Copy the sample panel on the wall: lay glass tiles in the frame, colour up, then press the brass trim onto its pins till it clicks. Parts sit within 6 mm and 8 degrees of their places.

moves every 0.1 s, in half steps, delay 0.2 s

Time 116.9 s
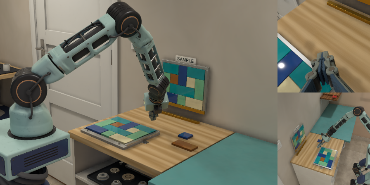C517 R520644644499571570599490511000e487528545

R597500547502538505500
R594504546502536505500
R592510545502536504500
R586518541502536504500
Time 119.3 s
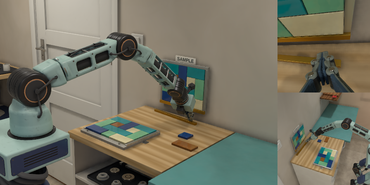C517 R562652666534570563588500453000e484553576

R442514467
R439514470
R438512473499496503500
R436512478
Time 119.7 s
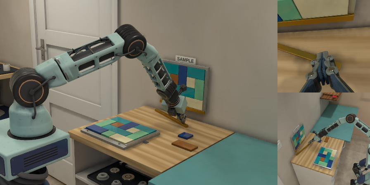C517 R552653659534570562588500452000e492546559

R435510481
R438510484
R444510487
R457508493
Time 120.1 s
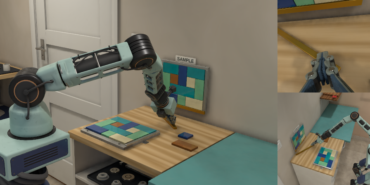C517 R540653654534570563588500453000e500552540

R472508495
R484502498
R491494500498498501500
R496478500
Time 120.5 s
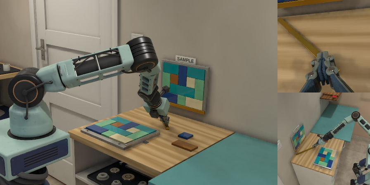C517 R533653652533570563588500453000e502553535

R497466499
R500474500
R500492500
hold
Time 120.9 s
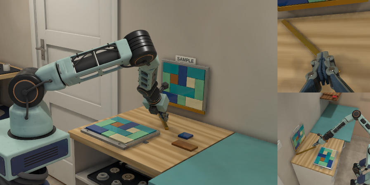C517 R532648652533571563589500453000e500548536

hold
R500490504500498500528
R498482510498494501500
R497484519496486502500
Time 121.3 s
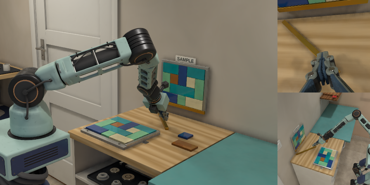C517 R532647652533571563589500454000e499547536

R494496527495478502500
R497498532496476502500
R502488534499478498500
R506482533499478498500
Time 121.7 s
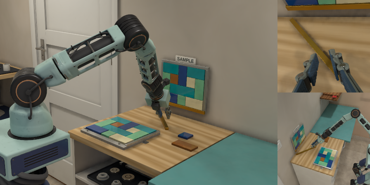C517 R531645657523573564594501465028e493538546

R501492528496476502500e454500575
R499498538494472501500
R497506547494468501500
R498516551494466501500
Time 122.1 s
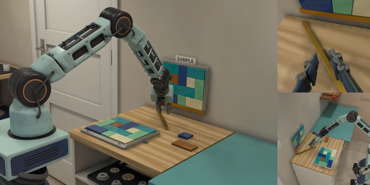C517 R531642664511574567599500483028e480532567

R498522549496470500500
R498522540498478501500
R499518527500490500500
R501508513500496500500
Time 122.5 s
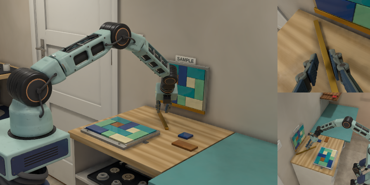C517 R530646676495577564600500507028e478544578

hold
hold
R501514497501502497500
R504528498
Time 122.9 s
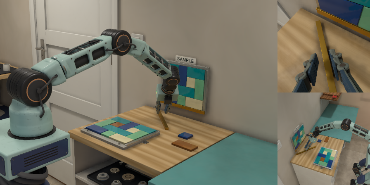C517 R530647678493577564599501511028e479550581

R502532499
R502524499
hold
R500504500
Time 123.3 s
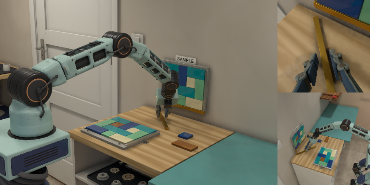C517 R530653678494577564600500510028e480553581

hold
hold
R500500500500500500472
hold
hold
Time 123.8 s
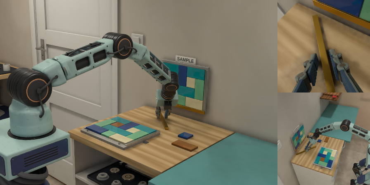C517 R530653678494577564600500510028e480554581

hold
hold
hold
R498494496
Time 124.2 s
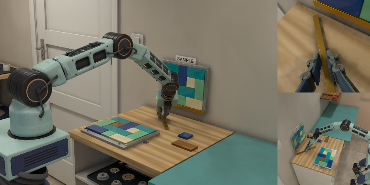C517 R530653678494577564600500510015e480554581

R492486492
R481468482500496500500
R468446466500490500500
R451442447500484500500
R434454435501478502500
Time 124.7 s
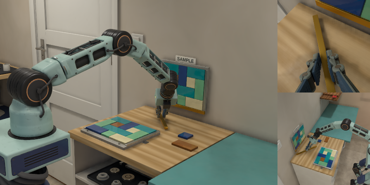C517 R529651676494577564599499511015e479549580

R425474428501474502500
R419488424501472502500
R418496423500474500500e499454452
R418500423500474500500
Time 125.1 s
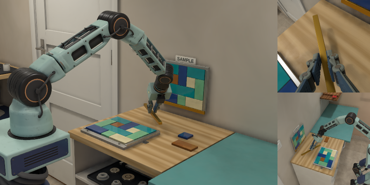C517 R518642665486577563597499522015e477532571

R418498423499474503500
R416498423499474503500
R417498425500474500500
R418500423500474500500
